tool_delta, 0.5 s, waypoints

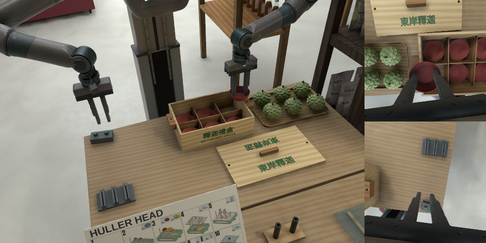R -362 746 893, 0 100 0, -97 0 -26, 26. L 188 824 1109, 0 100 0, -93 0 -36, 46. Base. Camera 1692, -5 66 75, 100 8 0

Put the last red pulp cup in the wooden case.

R500500500500500500500 L460536501500499500503 B500500500
